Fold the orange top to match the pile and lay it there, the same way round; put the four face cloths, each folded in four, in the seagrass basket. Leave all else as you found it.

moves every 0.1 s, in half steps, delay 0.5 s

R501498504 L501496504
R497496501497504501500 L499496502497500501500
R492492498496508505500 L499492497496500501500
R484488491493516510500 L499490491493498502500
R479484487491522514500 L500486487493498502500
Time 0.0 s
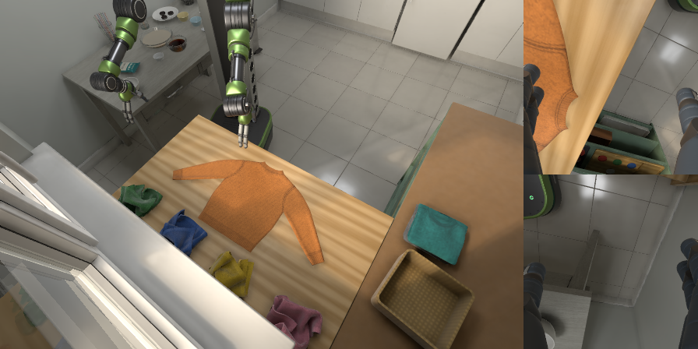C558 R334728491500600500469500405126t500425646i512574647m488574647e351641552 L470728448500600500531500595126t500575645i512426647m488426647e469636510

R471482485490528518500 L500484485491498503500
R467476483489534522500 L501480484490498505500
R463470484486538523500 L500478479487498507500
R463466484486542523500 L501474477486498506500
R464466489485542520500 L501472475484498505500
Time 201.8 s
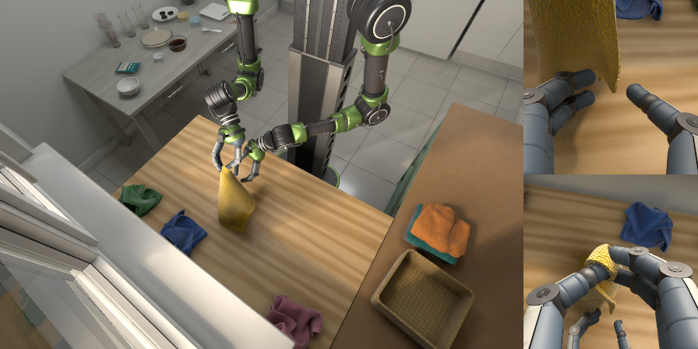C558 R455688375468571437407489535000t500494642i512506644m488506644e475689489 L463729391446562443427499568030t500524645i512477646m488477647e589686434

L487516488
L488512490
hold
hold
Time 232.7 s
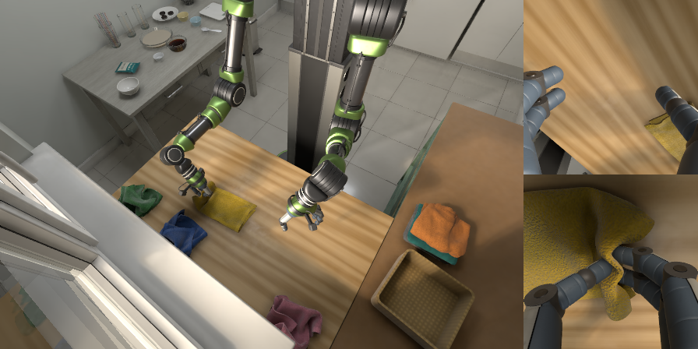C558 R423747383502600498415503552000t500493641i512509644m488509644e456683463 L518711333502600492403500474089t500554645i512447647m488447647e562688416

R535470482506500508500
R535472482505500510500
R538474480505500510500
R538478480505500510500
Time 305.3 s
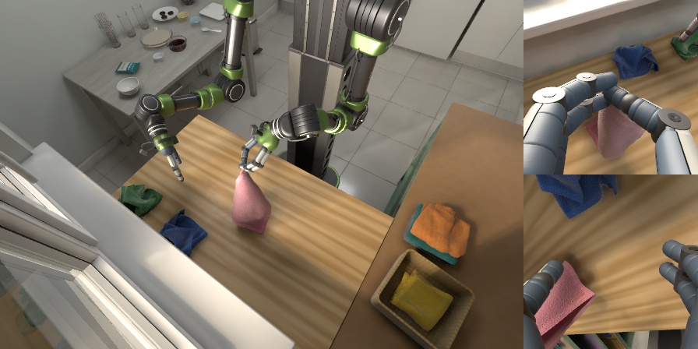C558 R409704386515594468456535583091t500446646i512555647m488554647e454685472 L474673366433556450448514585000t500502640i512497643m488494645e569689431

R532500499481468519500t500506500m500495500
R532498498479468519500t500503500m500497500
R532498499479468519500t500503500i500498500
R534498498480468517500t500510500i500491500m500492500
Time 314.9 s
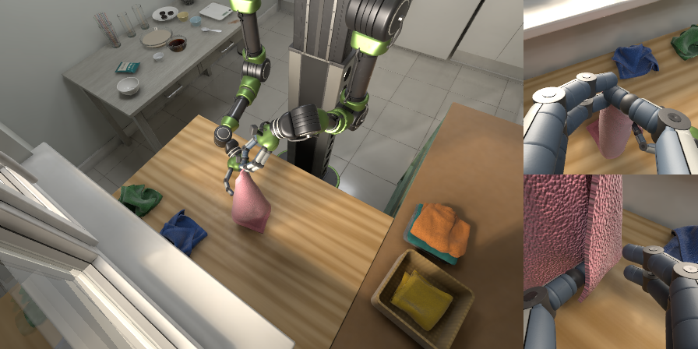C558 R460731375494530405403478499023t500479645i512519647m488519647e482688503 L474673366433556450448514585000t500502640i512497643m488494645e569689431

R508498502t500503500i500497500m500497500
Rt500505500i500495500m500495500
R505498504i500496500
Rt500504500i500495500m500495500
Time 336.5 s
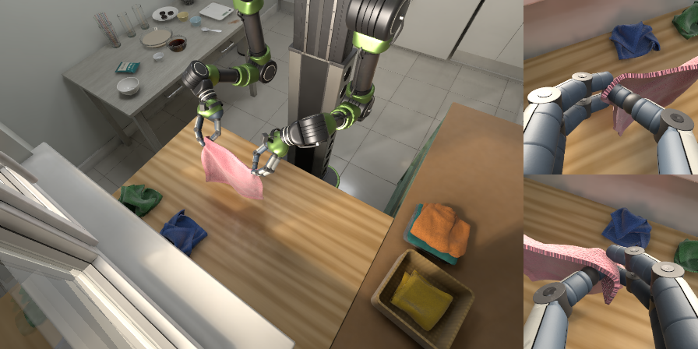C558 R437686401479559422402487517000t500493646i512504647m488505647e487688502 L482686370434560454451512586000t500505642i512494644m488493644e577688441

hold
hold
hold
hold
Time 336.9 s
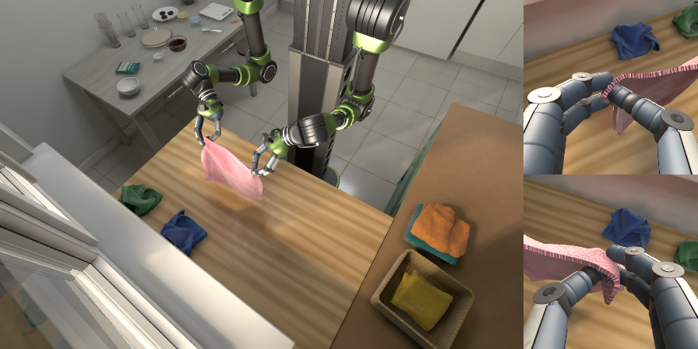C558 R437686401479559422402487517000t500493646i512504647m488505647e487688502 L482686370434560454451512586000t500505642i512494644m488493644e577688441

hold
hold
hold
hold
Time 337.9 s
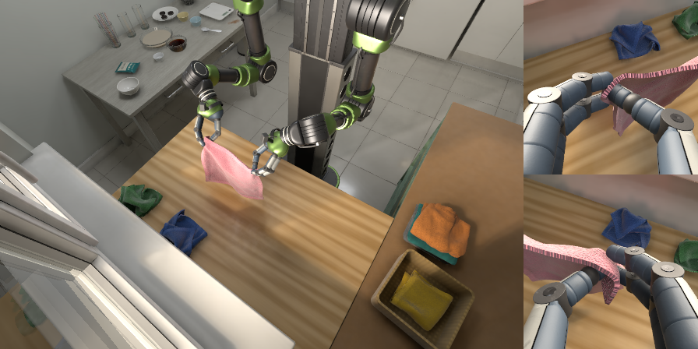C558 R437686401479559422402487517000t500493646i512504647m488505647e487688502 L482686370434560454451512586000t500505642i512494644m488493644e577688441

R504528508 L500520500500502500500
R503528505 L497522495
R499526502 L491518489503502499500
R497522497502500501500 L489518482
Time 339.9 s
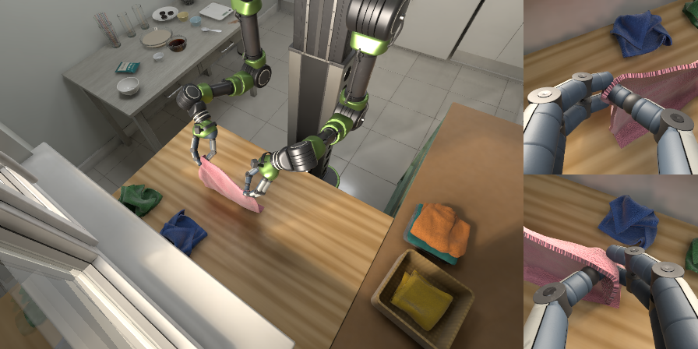C558 R430703392483563424402489514000t500493646i512504647m488505647e481689497 L474700358434563459455511588000t500505642i512494644m488493644e569689431

R486518479504498499500 L487518481503502497500
R484520478504498499500 L487518481503502497500
R486520479505496497500 L488518479503504497500
R484520478 L486518479503504497500
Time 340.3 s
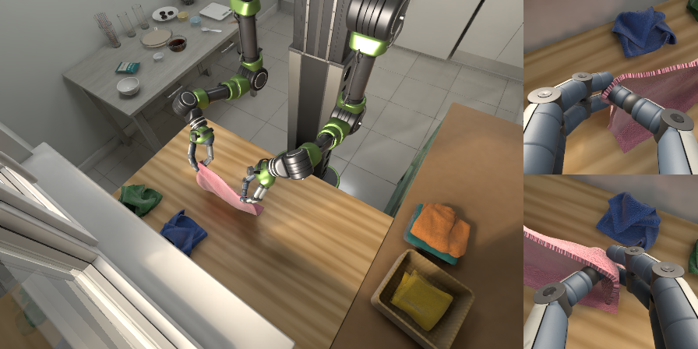C558 R427706388484565426401490512000t500493646i512504647m488505647e478689493 L471704354435565461456510589000t500505642i512494644m488493644e566689427

R486520479503498497500 L488520479503504497500
R486520479505498497500 L485518481503502497500
R485520481505498497500 L487520481505502497500
R485520481505496497500 L487518481505502497500
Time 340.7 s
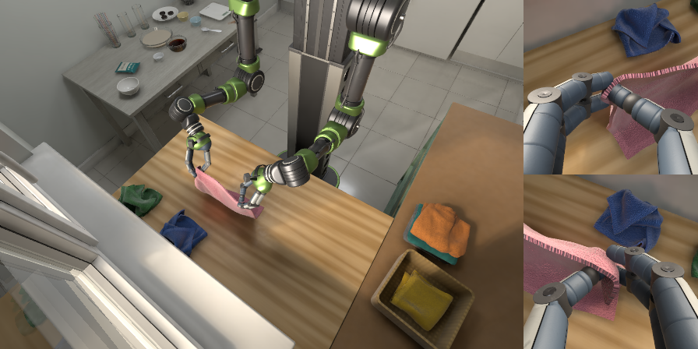C558 R425710384486567427401491511000t500493646i512504647m488505647e474689489 L469707351436567463457509590000t500505642i512494644m488493644e563689423

R485522481505496497500 L488520479505502497500
R486522479505496497500 L488520479503502497500
R486522479505498497500 L487520481503504497500
R486520479505498497500 L487520481503504497500
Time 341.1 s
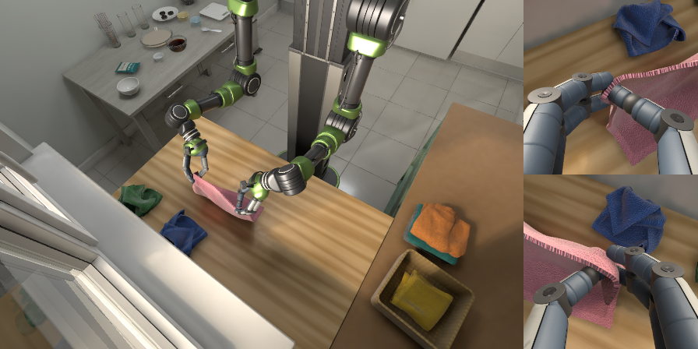C558 R422713380488569428401492509000t500493646i512504647m488505647e470689485 L466711347436569465459508591000t500505642i512494644m488493644e560688419

R487520481505498497500 L489518482503504497500
R488518484505498497500 L488518484503502497500
R490516486503498497500 L490514486503502497500
R492514487503498497500 L493514489
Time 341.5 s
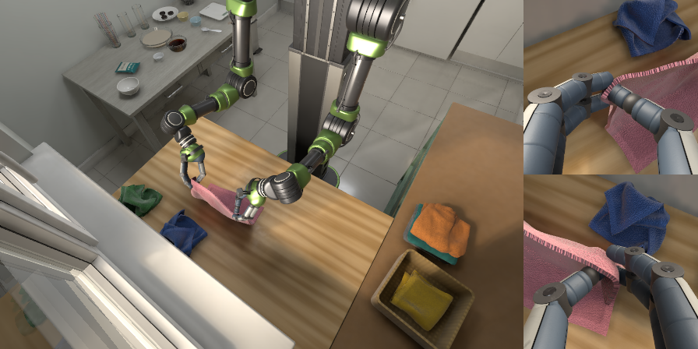C558 R420717377491571430400494506000t500493646i512504647m488505647e466688480 L464714343437571468460506592000t500505642i512494644m488493644e557687415

R493512489 L495510490503502499500
R494508492503498499500 L496508492
hold
hold
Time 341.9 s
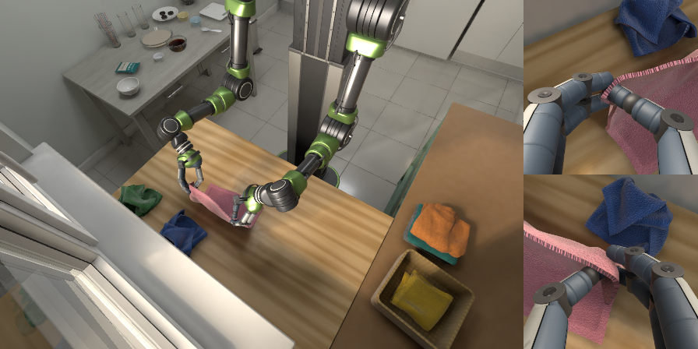C558 R417721374493573432400495505000t500493646i512504647m488505647e462687476 L462718340438572471462505592000t500505642i512494644m488493644e554686411

R501500503
hold
hold
R503500505499500502500 L503500505
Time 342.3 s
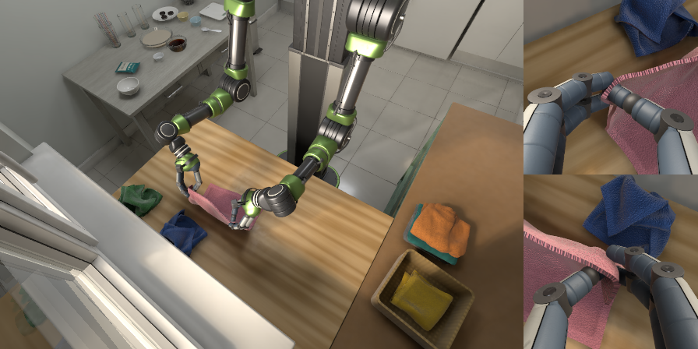C558 R416723372495574433400496504000t500493646i512504647m488505647e460686474 L460720339438573472463504593000t500505642i512494644m488493644e552686408

R506502508 L505502510498500499500
R508502513499498504500 L510504516
R510504516499498504500 L515504519496502499500
R511504518498498506500 L516504522496502499500
R513506519498498506500 L517506526494502500500
R514510521498498506500 L518510529494502500500
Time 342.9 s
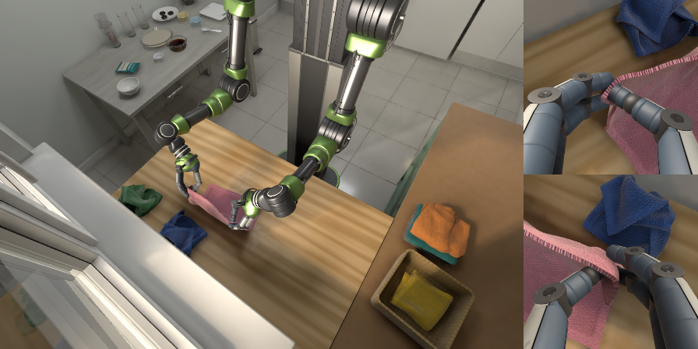C558 R416723372495574433400496504000t500493646i512504647m488505647e459686473 L460720339438573472463504593000t500505642i512494644m488493644e552686408

R516512524498496508500 L521512532494504500500
R515514526496496507500 L521514532494504500500
R515514526496496507500 L521514532494504500500
R514516523498496508500 L521516532494502500500
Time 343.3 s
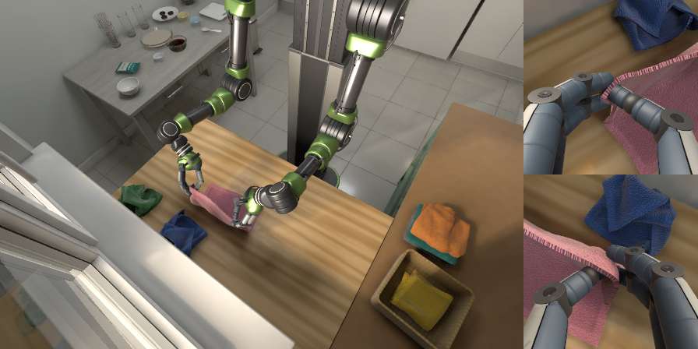C558 R417724374494573432400494503000t500493646i512504647m488505647e461687475 L462721341438573471464506593000t500505642i512494644m488493644e554686410

R514518523498498508500 L520518531494502500500
R512520521498498506500 L520522531494502500500
R514522521498498506500 L520522529494504500500
R512524521498498506500 L520524529494504500500
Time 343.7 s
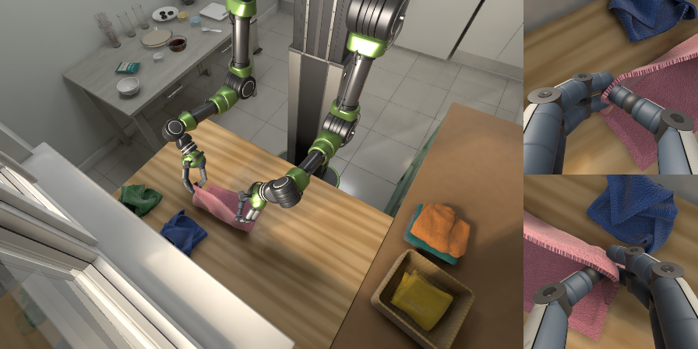C558 R419726378492572431401490501000t500493646i512504647m488505647e465688479 L465723346438572470466509593000t500505642i512494644m488493644e557688416

R512524521498498506500 L519526527494504498500
R511526518498498506500 L519528527494502498500
R511526518498496506500 L517528526494502500500
R512528516498496506500 L517530526494502500500
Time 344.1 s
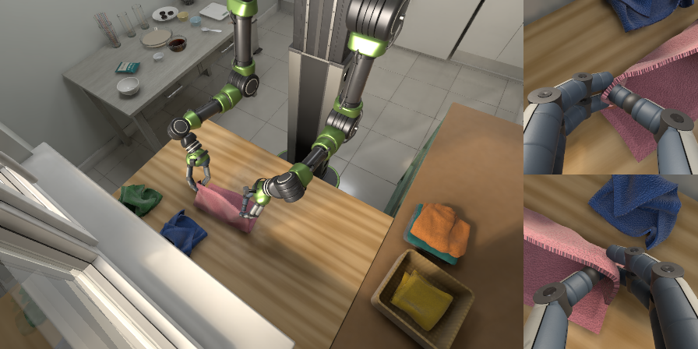C558 R421730381490571430401486500000t500493646i512504647m488505647e468688483 L469726351437571468467513593000t500505642i512494644m488493644e561689421

R512528516498498506500 L516530524
R510526516499498504500 L516532524496502501500
R508526513499498504500 L514532521496502501500
R508526513499498504500 L514534521496502499500
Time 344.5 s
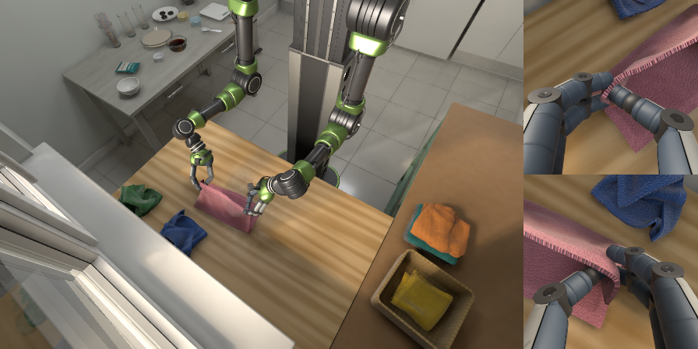C558 R423734384489570429402483498000t500493646i512504647m488505647e471689486 L472731356437570467469516594000t500505642i512494644m488493644e565689426

R508528513 L515532519496502499500
R508528513499498504500 L513532519496502499500
R509528511 L514534517496502501500
R507526511499498504500 L512534516t500487493
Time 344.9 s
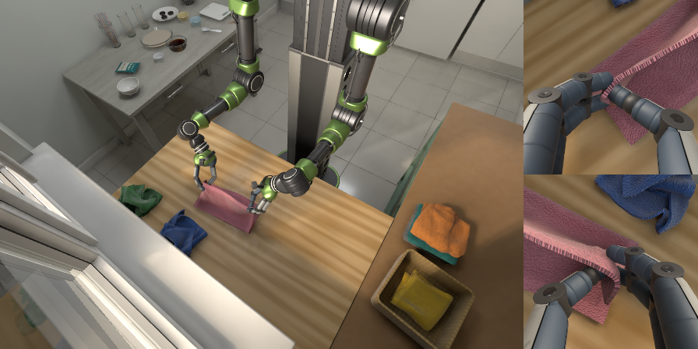C558 R425738387488569428402480497000t500493646i512504647m488504647e473689488 L474736359436569465470519593000t500505642i512494644m488493644e568689430

R508524509 L510530514496500501500
R506520508499500504500 L509526511
R505518506 L509524511
R505516506499500502500 L508520509498502499500
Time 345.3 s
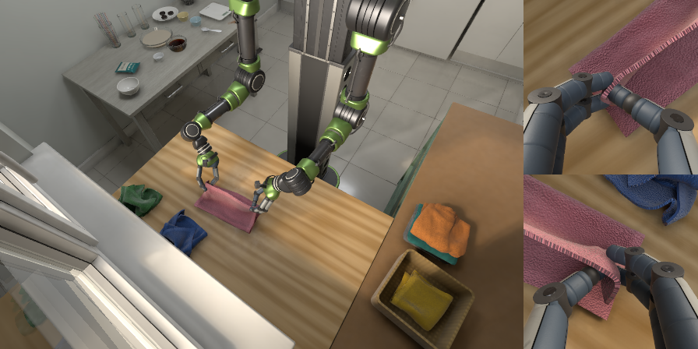C558 R426743388488568428403478496000t500493646i512504647m488504647e475689490 L476742362436569465471521593000t500505642i512494644m488493644e570689433

R503512503 L506514508
R503508503 L503508505
L501504503
hold
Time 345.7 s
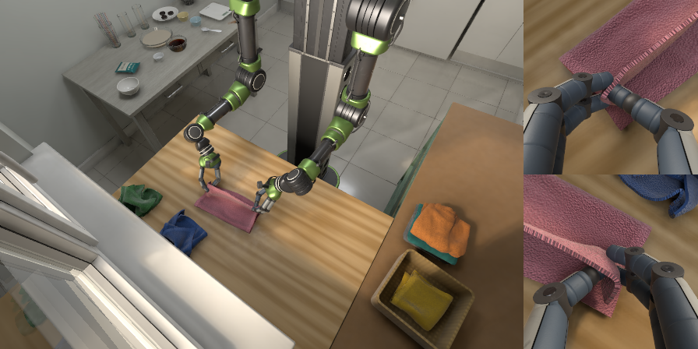C558 R427747390487567427403476496000t500493646i512504647m488504647e475689491 L478747364436568463471523593000t500505642i512494644m488493644e572689434

hold
hold
R497498501m500481490 L503498499
R496496501t500519490i500486493m500486493 L504498495t500493497i500506498m500507497
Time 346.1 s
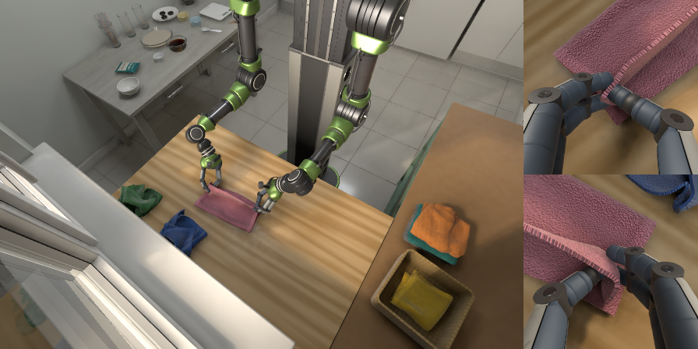C558 R427750390487567427403476496000t500493646i512504647m488504647e476689491 L478749365436567463472524593000t500505642i512494644m488493644e572689435

R492496500t500501496i500501497m500501497 L504496493t500504501i500497501m500497500
R492496500t500499499i500502499m500502499 L504496493t500511504i500491503m500491502
R491496501t500489500i500512500m500512500 L504496493t500516504i500486502m500487502
R491496501t500493501i500508500m500508500 L504496493t500512503i500490502m500491502
R491496501t500486501i500515500m500515500 L502498492t500510501i500491501m500491501
R493496502t500490500 L504498493t500505500
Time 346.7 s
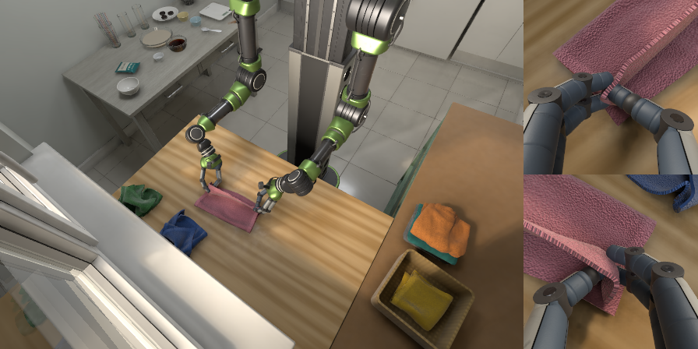C558 R427750390487567427403476496000t500493646i512504647m488505647e476689491 L478749365436568463472524593000t500505642i512494644m488493644e572689435

R496496507i500508500m500508500 L507496498
R498496514i500503500m500503500 L514494502
R500494521t500499500 L518492508
R502492526 L524492512
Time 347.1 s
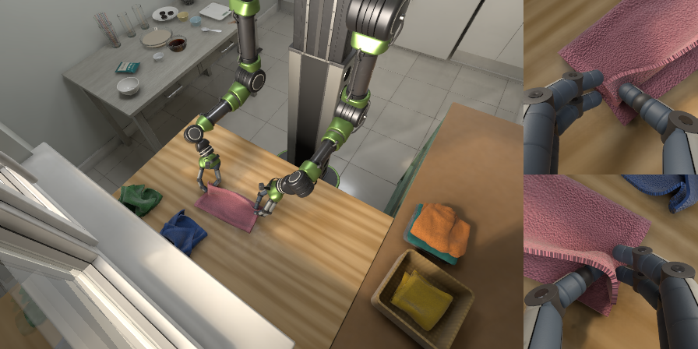C558 R425749390487567427403476496009t500486645i512512647m488512646e475689490 L479749364436567463472524593018t500518645i512483646m488483646e571689434

R504492528 L526492512
R504492528 L526492512
R503492524 L524494512
R502492521 L520494509
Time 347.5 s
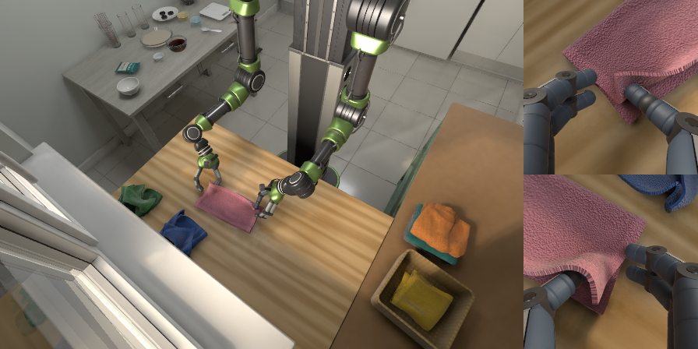C558 R424749391487567427403476496028t500477645i512522646m488522646e475689490 L480749363436568464472524593028t500523646i512478647m488478647e571689434

R500490515503500499500 L516490503502498501500
R495488509503502497500t500499500i500501500m500501500 L515486500504498499500t500501500i500498500m500499500
R492480504506504494500 L516478497507496498500
R488474505509506492500 L517472493509494497500t500502500i500498500m500498500
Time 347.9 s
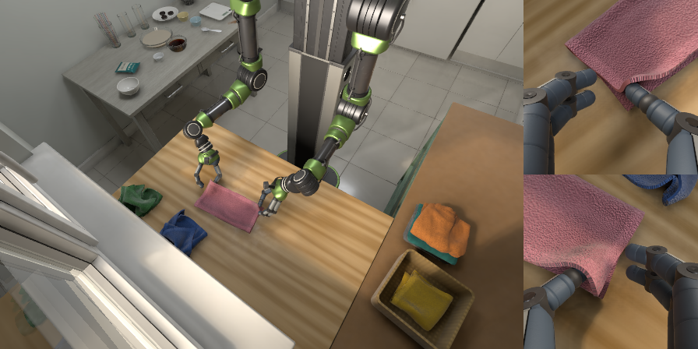C558 R425748395487567427403476496028t500476645i512522646m488522646e477689492 L484747364436568464472524593028t500523645i512478647m488478647e573688438

R488470505512506489500i500501500m500501500 L520470490512492495500
R486468506514506490500t500499500i500502500m500501500 L520466490512492495500t500502500i500498500m500498500
R486468504514506488500m500501500 L522466490512494495500
R486468504514506490500t500498500m500502500 L523466488511494497500t500502500i500498500m500498500
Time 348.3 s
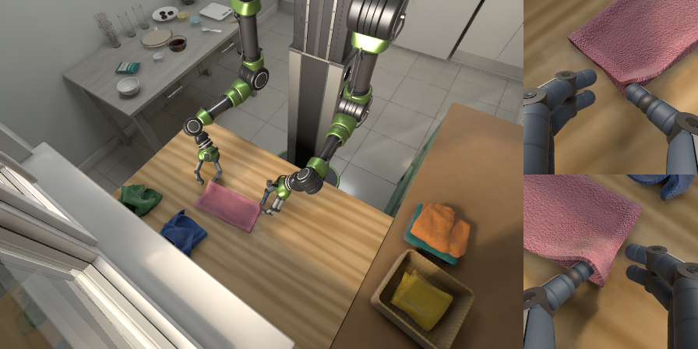C558 R425746398487568428403477495029t500476645i512522646m488522646e478689493 L487746365436568464471523593028t500523645i512478647m488478647e574688440

R486468504512506489500t500499500 L523466488511494497500
R486468506512506489500t500499500i500501500 L521466488512492495500t500502500i500498500m500498500
R486468506512506487500t500499500 L520466490512492495500t500502500
R487468507514506490500i500501500m500501500 L520468490512492495500i500498500m500498500
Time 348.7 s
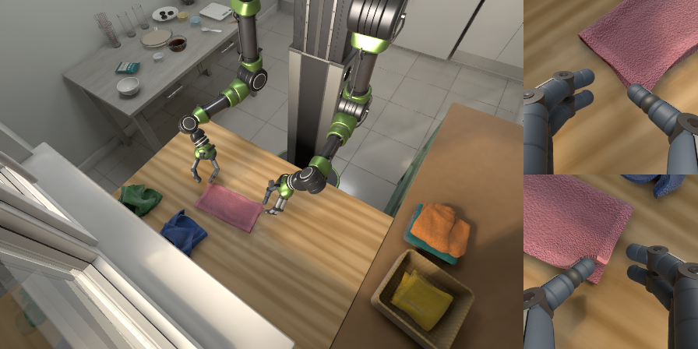C558 R422742398488573432402482498031t500475646i512523646m488523646e477689492 L490742364439571466468518593032t500525646i512476647m488476647e574688440

R490472505511506491500 L518472491509494497500
R491478503508504494500 L514478494507496498500
R495486503504502495500 L509486497504498499500
hold
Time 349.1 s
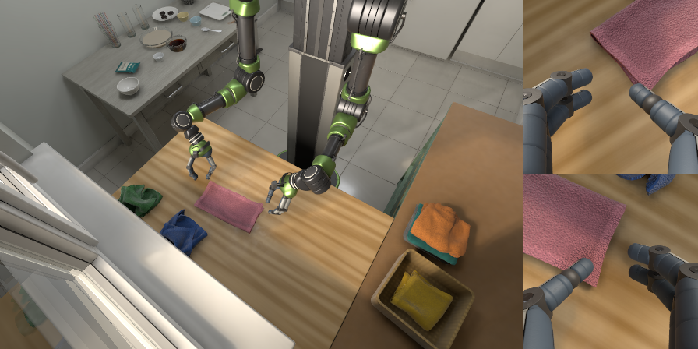C558 R420737399491578438401489500034t500474646i512525646m488525646e474689489 L493736362442575468465512593036t500527646i512474647m488474647e572688439

hold
hold
R503500499503502499500 L504498499503498499500t500502500i500498500m500498500
R503500497505504497500 L508494494504494499500
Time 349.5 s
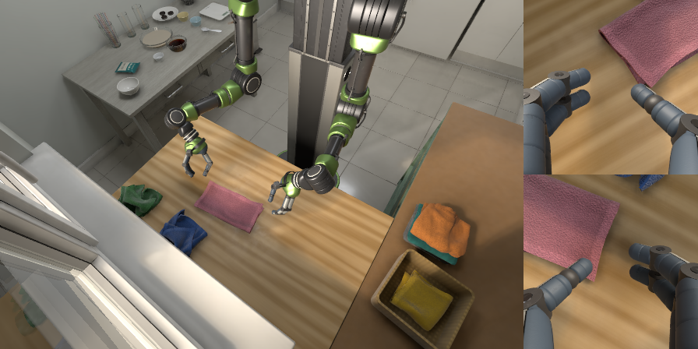C558 R418733400494583444400494503035t500473646i512526647m488526646e470689487 L496731360445578471462507592039t500529646i512472647m488472647e571688438

R502500494508506496500 L512492489507490498500t500502500
R502500494509506497500 L516490484509488499500
R502500492512508495500 L517488480511486497500
R504500493514510494500 L520484477514484496500
R506502489515512492500 L522482476516480497500
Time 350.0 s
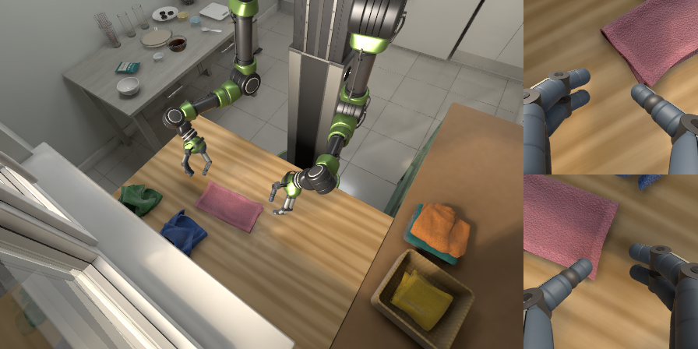C558 R417732400495583445400496503035t500473646i512526647m488526646e470689486 L497731360445579472461506592040t500529646i512472647m488472647e571688437

R504504489517512493500 L525482474518480497500
R504506487517512493500 L527482475518478497500
R504508487517512493500 L527482473516478497500
R504510487518512491500 L527482473516478495500
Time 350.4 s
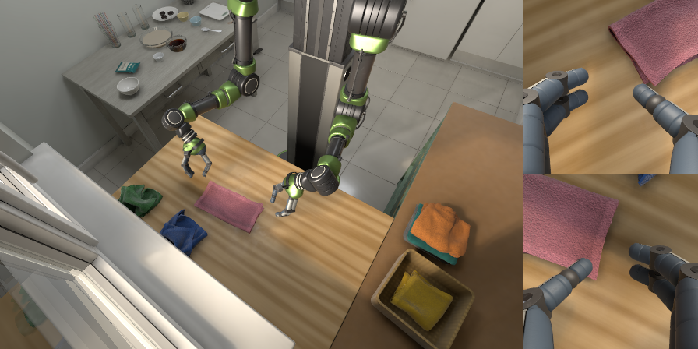C558 R418732399495586449400498506035t500473646i512526647m488526646e468688485 L499729357448581472456502590043t500531646i512470647m488470647e570689436

R504510487518514491500 L525482472516478495500
R504512487518514491500 L525482472518480495500
R505512485517512493500 L525482472518480497500
R505514485517512493500 L525482472518478497500
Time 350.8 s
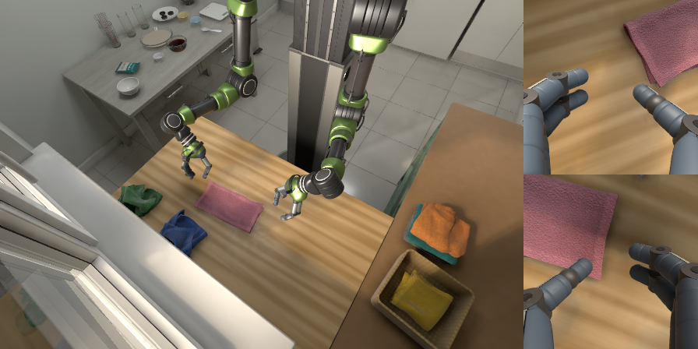C558 R418733397495591458401501513035t500473646i512526647m488526646e466688482 L503727353452584475446495584043t500531646i512470647m488470647e568689433

R505516485517512493500 L525482472516478497500
R503518484515514492500 L525482472516478495500
R505520485516512490500 L525480472516480495500
R505520485518512491500 L525480472518478495500
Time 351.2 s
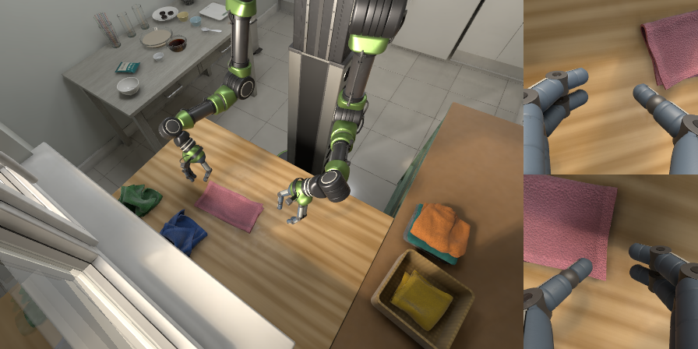C558 R419735395497595468402504521035t500473646i512526647m488526646e463687478 L507724348458588477436489576043t500531646i512470647m488470647e567689429

R505522485518512491500 L527482473518478497500
R503528484517512493500 L525484474516480497500
R505536485515512492500 L524484476516480497500
R505540485513510493500 L521484479514482496500
